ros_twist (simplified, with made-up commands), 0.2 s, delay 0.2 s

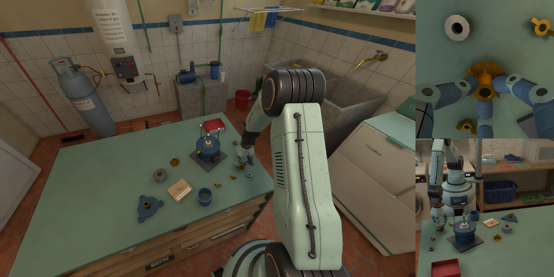R 454 -175 863, 0 0 -100, 66 75 0, 18, tips 0 -16 146, 15 9 146, -14 9 146. Base. Camera 45 181 1573, 66 -25 -71, -35 -94 0

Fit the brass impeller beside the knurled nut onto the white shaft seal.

twist: {linear: {x: 0.027, y: 0.028, z: 0.258}, angular: {x: 0.00, y: 0.00, z: 0.00}}
gripper: {position: 0.003}
thumb: {thumb_x: 0.000, thumb_y: 0.000, thumb_z: 0.000}
index: {index_x: 0.000, index_y: 0.000, index_z: 0.000}
middle: {middle_x: 0.000, middle_y: 0.000, middle_z: 0.000}
cmd_vel: {linear: {x: 0.000, y: 0.000}, angular: {z: 0.00}}
